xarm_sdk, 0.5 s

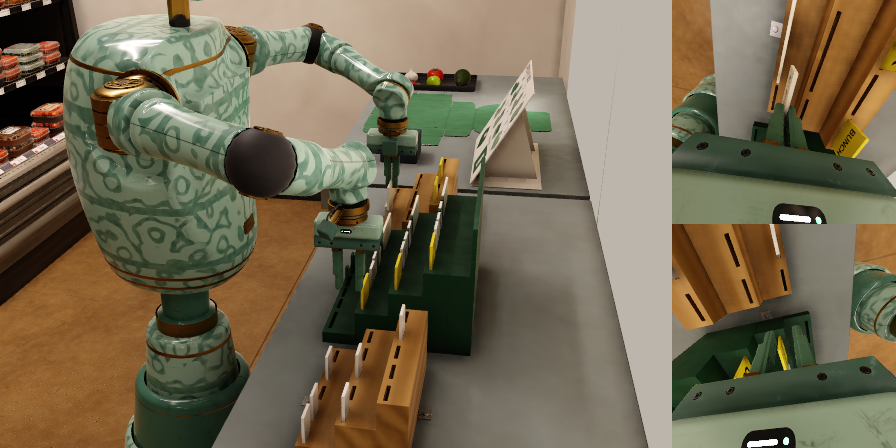R 372 -145 138, 0 0 -100, -100 0 0, 24. L 373 370 136, 0 1 -100, 100 0 0, 4. Base. Camera 610 -1361 778, -19 90 -39, 98 20 -1
right.set_servo_cartesian([372.2, -145.3, 137.7, 180.0, 0.0, -89.9])
right.set_gripper_position(185)
left.set_servo_cartesian([373.3, 369.7, 136.0, -179.9, -0.5, 90.0])
left.set_gripper_position(30)
base.move(0.0, 0.0, 0.0)

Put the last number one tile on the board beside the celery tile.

right.set_servo_cartesian([363.6, -218.6, 119.3, 179.9, -0.2, -89.9])
left.set_servo_cartesian([349.2, 259.8, 121.7, -179.7, -0.2, 90.0])
left.set_gripper_position(0)
